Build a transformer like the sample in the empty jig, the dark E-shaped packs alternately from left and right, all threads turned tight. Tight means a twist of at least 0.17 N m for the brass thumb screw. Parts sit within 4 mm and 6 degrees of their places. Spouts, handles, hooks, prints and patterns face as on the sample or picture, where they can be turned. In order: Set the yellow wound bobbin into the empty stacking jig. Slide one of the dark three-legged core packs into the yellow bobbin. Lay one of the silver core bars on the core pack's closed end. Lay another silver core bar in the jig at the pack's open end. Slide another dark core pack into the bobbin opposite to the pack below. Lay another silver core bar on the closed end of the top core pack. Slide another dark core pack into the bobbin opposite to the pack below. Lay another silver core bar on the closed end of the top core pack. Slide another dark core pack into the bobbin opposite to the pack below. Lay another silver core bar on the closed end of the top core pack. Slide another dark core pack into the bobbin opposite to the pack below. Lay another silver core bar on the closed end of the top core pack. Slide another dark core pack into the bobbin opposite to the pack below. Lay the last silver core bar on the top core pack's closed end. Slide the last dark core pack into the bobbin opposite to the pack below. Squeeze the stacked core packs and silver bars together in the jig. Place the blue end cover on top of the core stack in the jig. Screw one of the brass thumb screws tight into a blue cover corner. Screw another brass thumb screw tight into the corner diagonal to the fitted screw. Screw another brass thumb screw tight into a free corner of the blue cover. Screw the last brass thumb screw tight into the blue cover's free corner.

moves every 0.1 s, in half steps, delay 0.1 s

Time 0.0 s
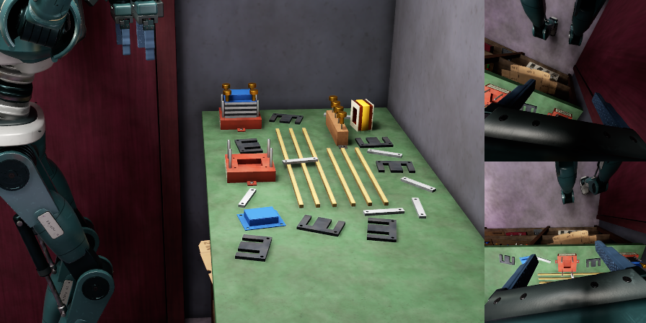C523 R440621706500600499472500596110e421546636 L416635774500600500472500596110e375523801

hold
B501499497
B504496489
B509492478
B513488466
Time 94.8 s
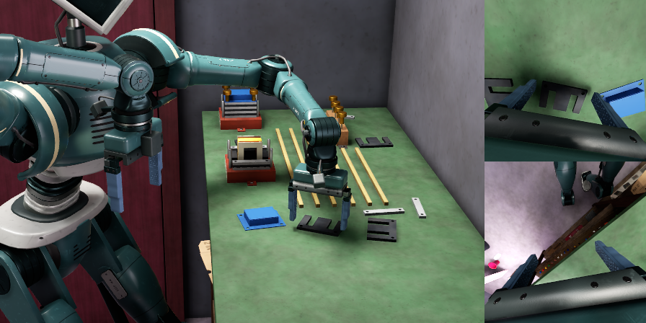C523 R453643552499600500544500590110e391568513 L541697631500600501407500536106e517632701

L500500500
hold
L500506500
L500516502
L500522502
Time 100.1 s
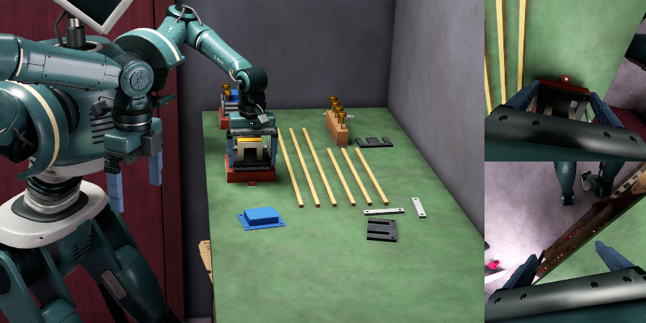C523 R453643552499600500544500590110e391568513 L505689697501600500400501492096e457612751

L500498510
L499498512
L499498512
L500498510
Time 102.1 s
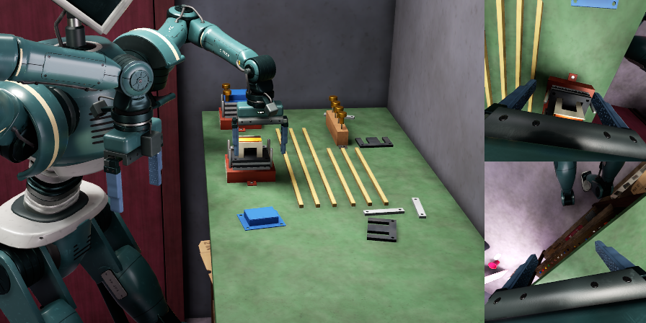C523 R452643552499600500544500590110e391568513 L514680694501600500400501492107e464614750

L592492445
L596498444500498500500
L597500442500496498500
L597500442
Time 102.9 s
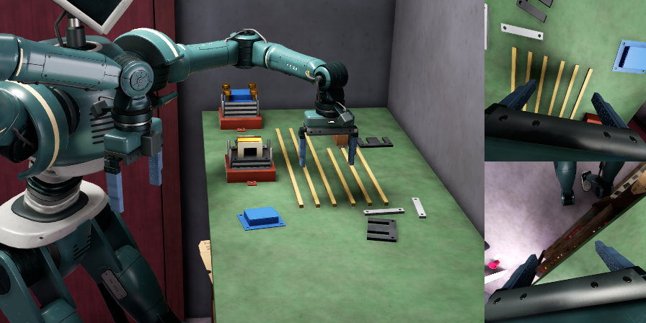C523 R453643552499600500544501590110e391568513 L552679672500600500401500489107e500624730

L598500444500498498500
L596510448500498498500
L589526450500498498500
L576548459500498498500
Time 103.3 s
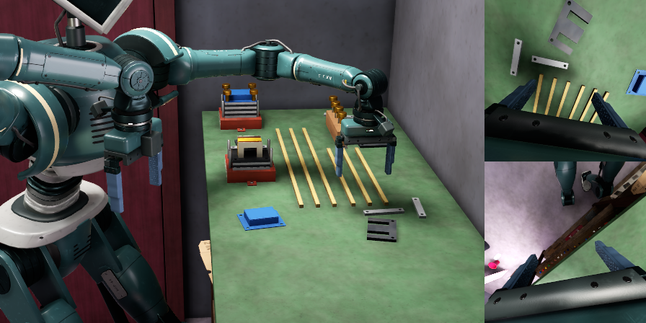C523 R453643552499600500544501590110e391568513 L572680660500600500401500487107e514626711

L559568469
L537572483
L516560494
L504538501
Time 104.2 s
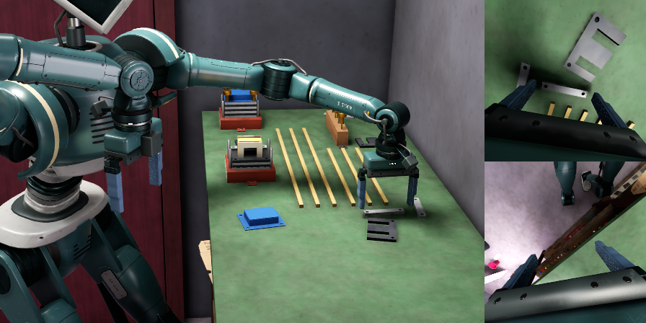C523 R453643552499600500544500590110e391568513 L583697654501600500401501486107e520633694

hold
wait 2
L500512502
L500522502
L498526501
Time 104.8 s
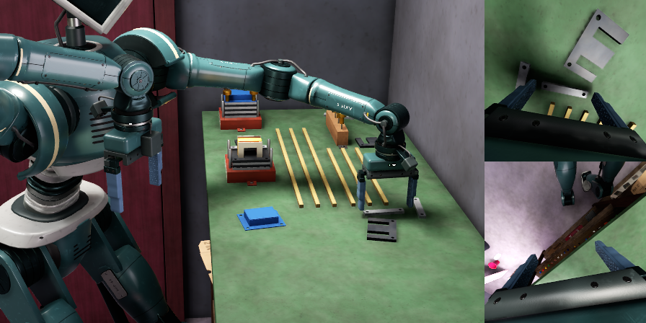C523 R452643552499600500544500590110e391568513 L583698655501600500401501486107e519633694

L500520500
L500512500
hold
hold
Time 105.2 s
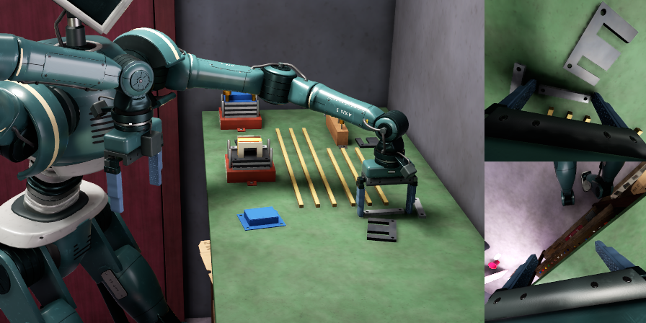C523 R453643552499600500544500590110e391568513 L583702655501600500401501486107e519635693

L500500500502500500476
hold
L500500500500500500500
hold
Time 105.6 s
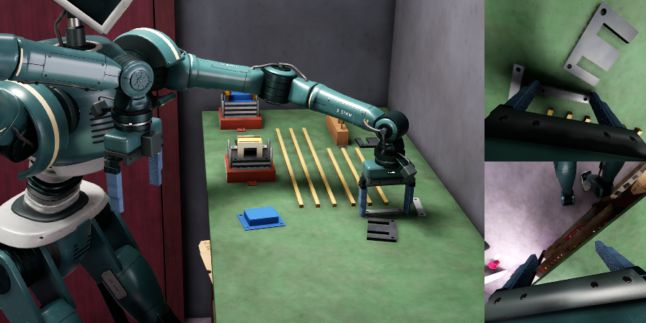C523 R453643552499600500544500590110e391568513 L583702654500600501401501486096e519635693

L500498500
L500484500
L498468501
L484448508
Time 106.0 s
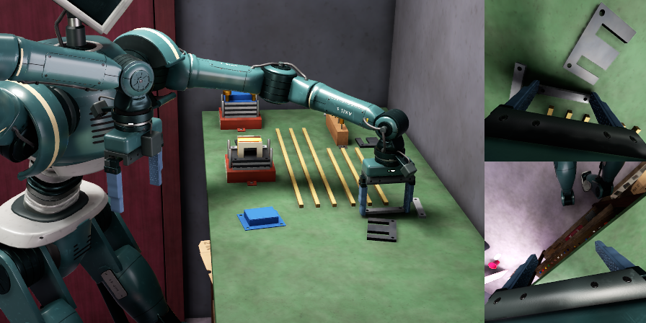C523 R453643552499600500544500590110e391568513 L583700655500600501401501486095e519635693

L465436518
L445440532500502500500
L426456541
L412476548500502502500
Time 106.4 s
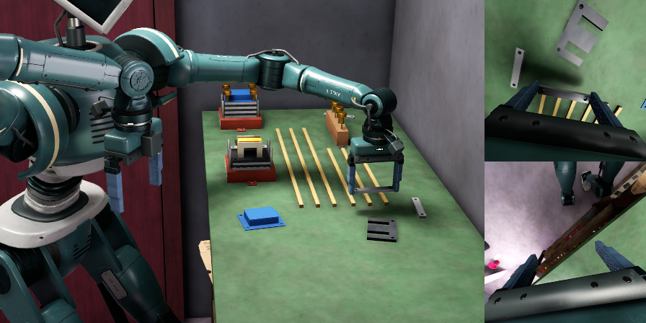C523 R453643552499600500544500590110e391568513 L574688659501600501401501487095e517630704

L404492552500502502500
L400500553500502502500
L400502553500502502500
L402500554500502502500
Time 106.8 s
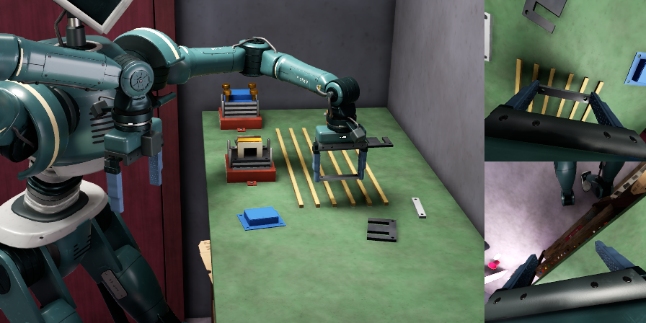C523 R453643552499600500544500590110e391568513 L554686670501600501401501488095e505627724

L402500554500502502500
L402500554500502502500
L400500553500504502500
L400500553
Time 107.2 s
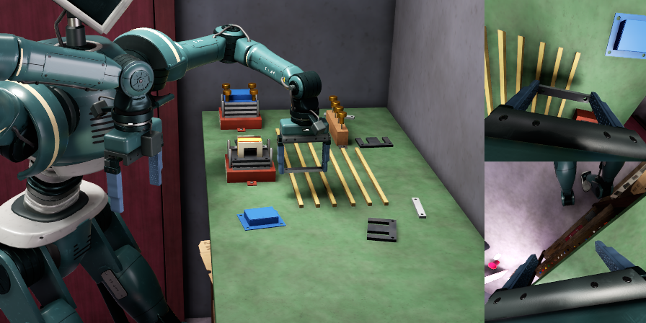C523 R453643552499600500544500590110e391568513 L533686681501600500401501490095e490622738

L402500554e404466548
L409500550500502502500e404472538
L417500545
L435500537502502500500
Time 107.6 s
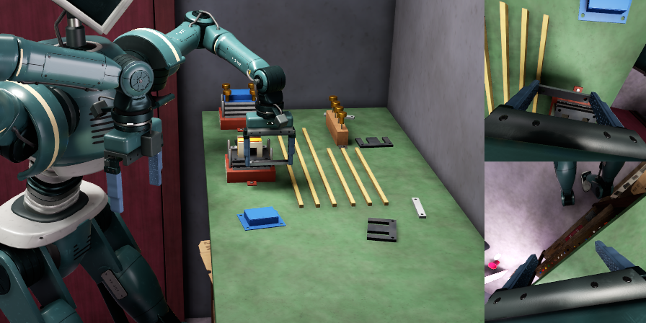C523 R452643552499600500544500590110e391568513 L513686692501600500400501492095e470615748

L453500532
L474500520
L491500512
hold
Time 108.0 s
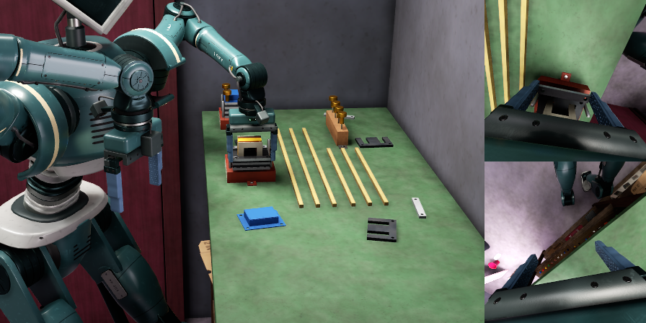C523 R452643552499600500544500590110e391568513 L505686698501600501400501493095e457610751

hold
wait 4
L500498498
hold
hold
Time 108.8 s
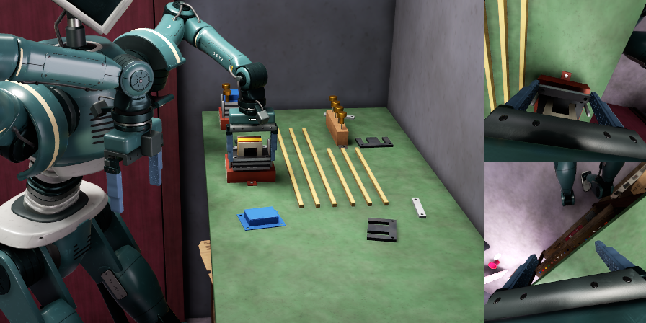C523 R453643552499600500544500590110e391568513 L505686698500600501400501492095e456610751

hold
L500502506
L501506513
L500506518
L498502518
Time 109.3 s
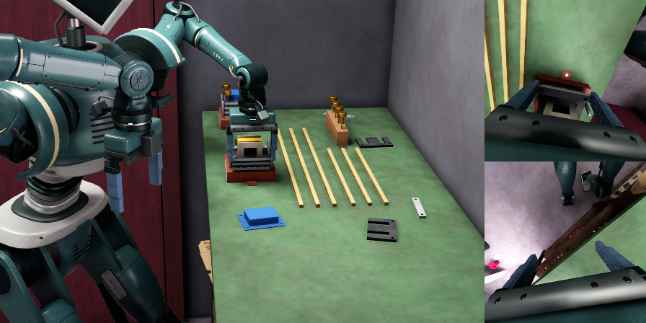C523 R453643552499600500544500590110e391568513 L505687699500600501400501493095e456610751

L499500514
L500502508
hold
hold
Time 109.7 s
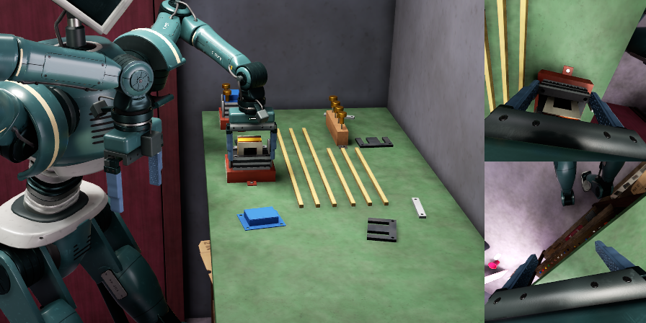C523 R453643552499600500544500590110e391568513 L505688702501600501400501492095e453609751

hold
L500500500500500500511
hold
hold
hold
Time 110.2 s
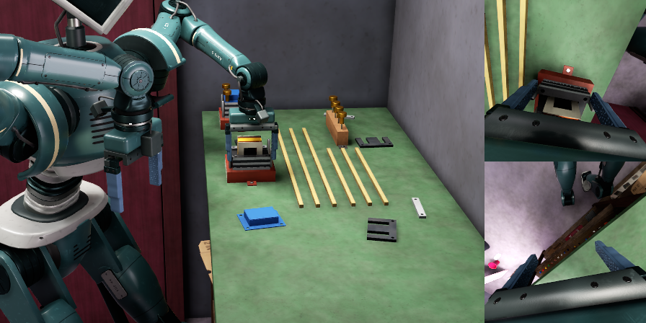C523 R453643552499600500544500590110e391568513 L505688702500600501400501492106e453609751

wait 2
L500494498
L499480496
L500464492
L501448486e496506501
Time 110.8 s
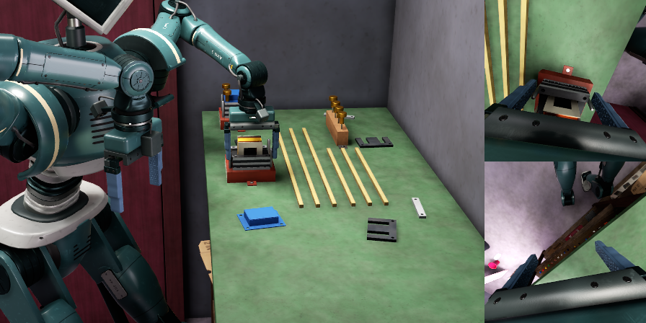C523 R453643552499600500544500590110e391568513 L505686702500600501400500492106e453609751

L500446494500494500500e489508501
L496456516500480500500e475500500
L494472542500460500500e454494501
L490488565500444500500
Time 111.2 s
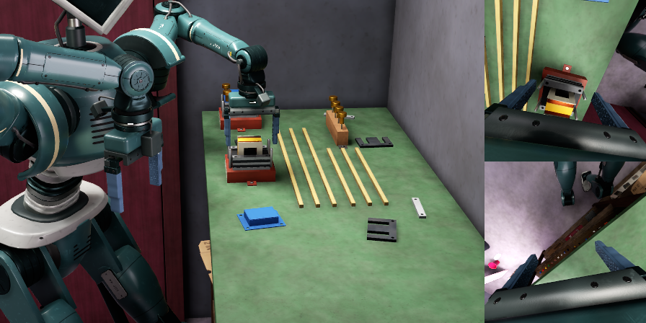C523 R453643552499600500544500590110e391568513 L504675703501600501402501483106e447609752

L486498583500432502500
L485500595500422500500
L485500601500418500500e433490489
L485500601500418500500e445494488
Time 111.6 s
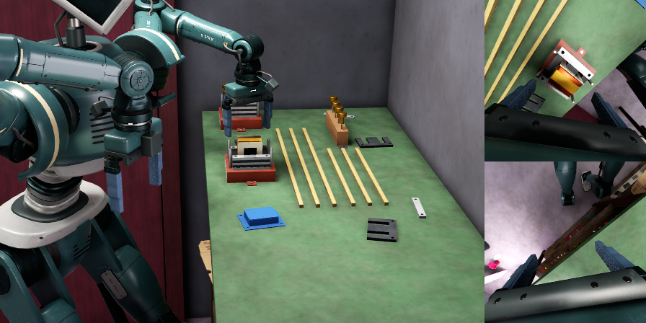C523 R453643552499600500544500590110e391568513 L502674718500600500419500442106e436606751

L485508601500418500500e457496489
L483522601502418500500e467496492
L484542597502420500500e484504496
L486558589500426500500e492510500
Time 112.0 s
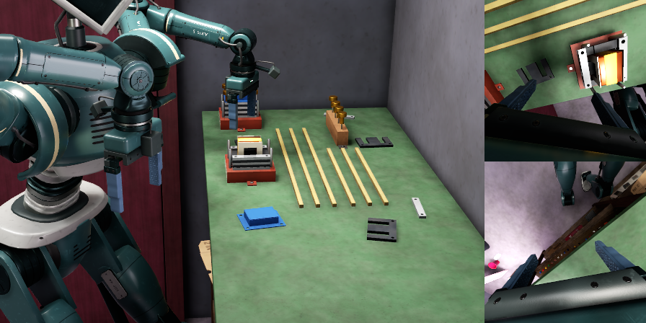C523 R453643552499600500544500590110e391568513 L498676739500600500467500406106e426605748

L489568576500438500500e505514503
L491572560502452500500e509518506
L495566538502470500500
L499550514
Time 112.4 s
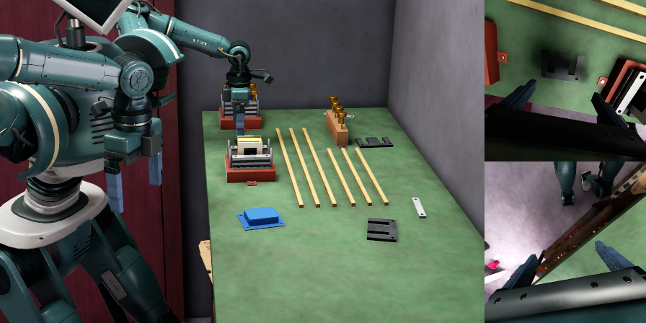C523 R453643552499600500544500590110e391568513 L495690756499600500513500401106e426608749

L500532502
L500512498500500498500
hold
hold
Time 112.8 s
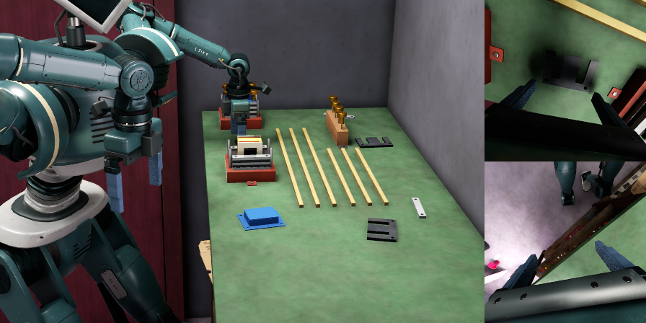C523 R453643552499600500544500590110e392568513 L495697757500600500518500402106e428610750

L500500500
L500506500
L500514500
L500520498
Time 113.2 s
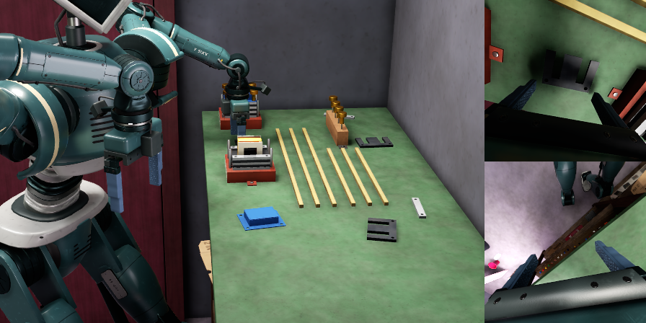C523 R452643552499600500544500590110e392568513 L495699757500600500518500402106e428610750

L500522500
L500518500
hold
L500502500500500500476
